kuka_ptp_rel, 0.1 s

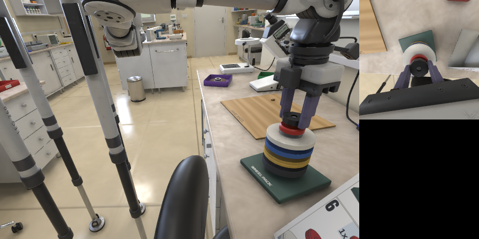R joints 102 109 -101 85 110 -81 164, 525 -497 928, 0 0 -100, -7 -100 0, 43. Torso joints 602. Base. Camera 176 -765 1140, 26 84 -47, 94 -34 -8

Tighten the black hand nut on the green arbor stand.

GRIP(33.2)
